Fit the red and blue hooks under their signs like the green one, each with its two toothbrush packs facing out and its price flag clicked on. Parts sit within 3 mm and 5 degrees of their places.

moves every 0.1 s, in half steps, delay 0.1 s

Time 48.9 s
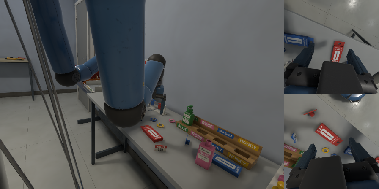C516 R519564406501600509401500514094e495529328 L452564478503600503426500567094e422529405

hold
B501503500
B503510500
B505520500
B508530499
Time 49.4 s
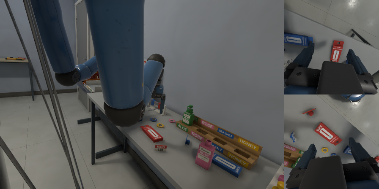C516 R518564409501600509401500514094e493529332 L451563481503600504426500567094e420529409

B511540499
B513547499
B514553500
B516557499
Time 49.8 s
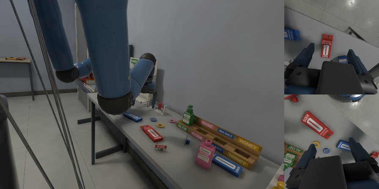C516 R507564428501600509401500515094e483529350 L440564500503600503426500567094e410529427

B517561499
B517562499
B517563499
B517561499
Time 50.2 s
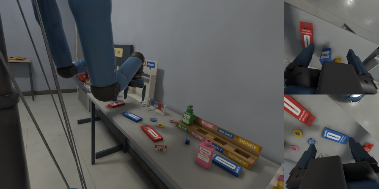C516 R494564453501600509401500515094e470529375 L427564525503600503426500568094e397529453

B516559499
B515554499
B513548499
B511540500
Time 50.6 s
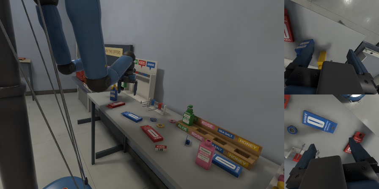C516 R482564476501600509401500515094e458529398 L415564548503600503426501568094e385529476

B508532500
B506523499
B504514499
hold
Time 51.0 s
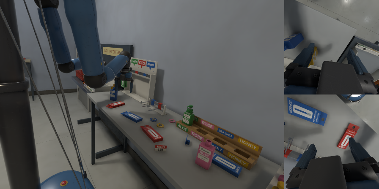C516 R476564486502600509401500515094e452529408 L410564558503600503427501568094e380529486

hold
B500500500
R502504497e500506500 L502504497e500506500
R499520502e500520500 L499520502e500520500
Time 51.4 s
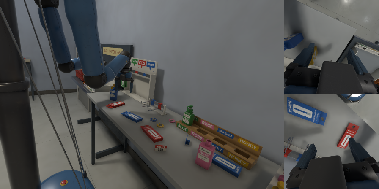C516 R477564485501600509401500515094e452530408 L411564557503600503427500568094e380530486

R497536505e500534500 L495538504e500534500
R498546503e498540499 L498548503e498540499
R500550500e499540497 L500550500e499540497
R502544497e499540497 L502542497e499540497
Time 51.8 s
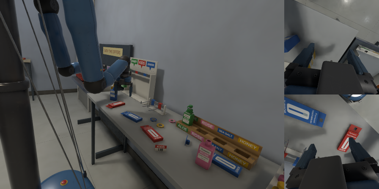C516 R477574486501600509401500515094e452538408 L410574559503600503427500568094e379538485

R501538498e500540500 L502536497e500540500
R498534499e500540500 L501534498e502540501
R497528501e501540503 L499530502e501540503
R500518500e501530503 L499518502e501530503
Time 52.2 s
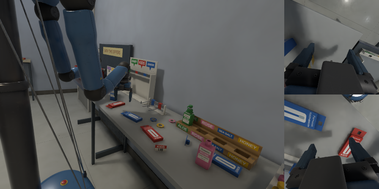C516 R477582486501600509401500515094e452547408 L411582558503600503427500568094e380547486

hold
hold
hold
hold
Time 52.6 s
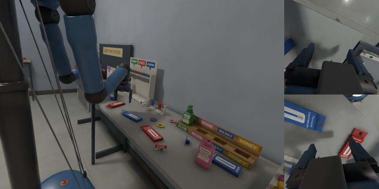C516 R477583486501600509401500515094e452548408 L411583558503600503427500568094e380548486

L498500499500500500460
R499500502505500503500 L501498498503504499460
R497500501509500508500 L505496496505510499460
R498500496517500514500 L509492492511518497500
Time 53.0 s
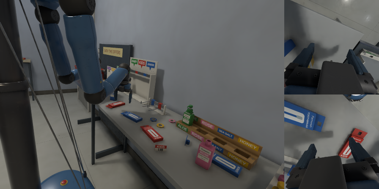C516 R476583486499599512401497515094e452549407 L411582558504600505429499570083e379549485

R498500496524502518500 L513488489515526497460
R498500496528502520500 L515486486520530498461
R498500496529502521500 L518486485520532498500
R498500496531502522500 L520488486519532499500
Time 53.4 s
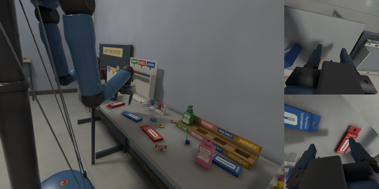C516 R476583485484593532403479514094e451551398 L414579555508598517446490584039e377550477

R498500496531502522500 L520488486519532499500
R499498495529502521500 L521488484518532501500
R500496493528504523500 L521488484520530502500
R500496493528504523500 L523488483520530502500
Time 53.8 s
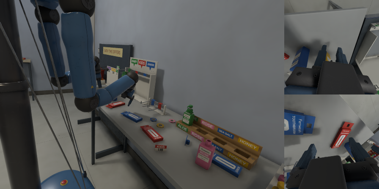C516 R476583484470579553409459509094e448552389 L419577552513595529468476592030e375551470

R501496491529504521500 L524488482519532504500
R501496489529504521500 L526488483519532504500
R502496488528504523500 L527488481519532504500
R502494488528506523500 L528490479519530506500
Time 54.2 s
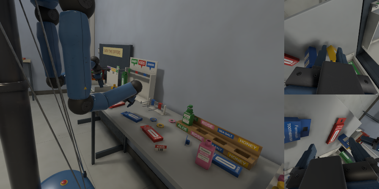C516 R476581482459560569418443501094e444552384 L425574547519590539492462592030e371552464

R503494486528506523500 L530490480519530506500
R507494483527506525500 L530490480519532506500
R508494482527506525500 L530490480518530508500
R509492480528508523500 L534490478518530508500
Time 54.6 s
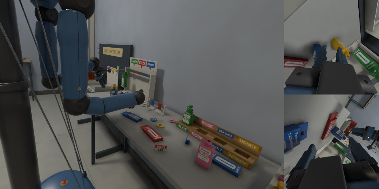C516 R477580478454535582429430490094e441552382 L431572543523585547516449585030e368552460

R512492479528508523500 L536490477518530508500
R514492476527508525500 L534492476517530510500
R516490472525510526500 L536492477519530511500
R521490468525510526500 L539492476520530509500
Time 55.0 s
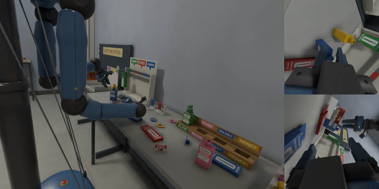C516 R481578472456508590443421479094e439552382 L439570538529580553538440570030e365552459

R525490464523512525500 L540492474519530511500
R536488454521514524500 L540492474519530511500
R545488445517516523500 L543494474519530511500
R560488440507520516500 L545496473518528513500
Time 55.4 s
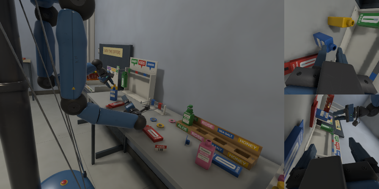C516 R489576462467486593455415472094e439552382 L449568532535574557558435549030e364552459

R568488438496522507500 L545494473518528513500
R567490444486520497500 L548494472518530513500
R564492453477518487500 L549496471520528514500
R557494466474516481500 L551496472520528514500
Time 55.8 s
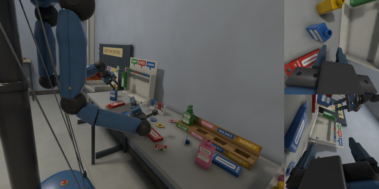C516 R503574450482495598450414486094e438552384 L459567526540569560573436525030e366552461

R549496475473512478500 L552496470518528513500
R543498481473510478500 L555498469518528513500
R541498484473510475500 L556500470520528514500
R537498487473510475500 L557500468520528514500
